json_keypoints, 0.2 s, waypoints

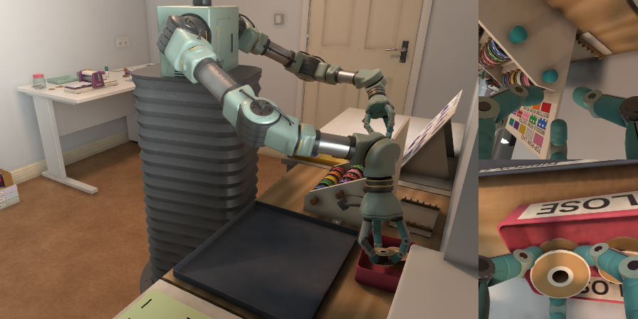R 637 -419 55, 18 -29 -94, 76 65 -6, 34, tips 0 -25 145, 22 12 145, -21 12 145. L 635 106 182, 22 -79 -58, 56 59 -58, 33, tips 0 25 146, 22 -12 146, -21 -12 146. Base. Camera 540 -1203 594, -28 88 -39, 95 31 1
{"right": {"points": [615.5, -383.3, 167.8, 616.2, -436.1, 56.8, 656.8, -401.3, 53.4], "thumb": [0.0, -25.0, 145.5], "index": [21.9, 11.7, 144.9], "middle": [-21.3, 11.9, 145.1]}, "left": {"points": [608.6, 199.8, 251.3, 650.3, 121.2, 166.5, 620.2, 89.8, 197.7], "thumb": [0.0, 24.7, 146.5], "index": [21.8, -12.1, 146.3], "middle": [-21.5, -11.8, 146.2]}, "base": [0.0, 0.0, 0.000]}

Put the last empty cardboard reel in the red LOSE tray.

{"right": {"points": [619.2, -387.9, 146.6, 625.7, -436.0, 35.2, 655.0, -410.9, 32.8], "thumb": [0.0, -20.1, 144.0], "index": [15.7, 8.0, 142.8], "middle": [-14.5, 8.8, 143.1]}, "left": {"points": [608.6, 199.8, 251.5, 650.3, 121.3, 166.5, 620.1, 89.7, 197.8], "thumb": [0.0, 24.8, 146.4], "index": [21.5, -11.8, 146.6], "middle": [-21.7, -11.9, 146.1]}}
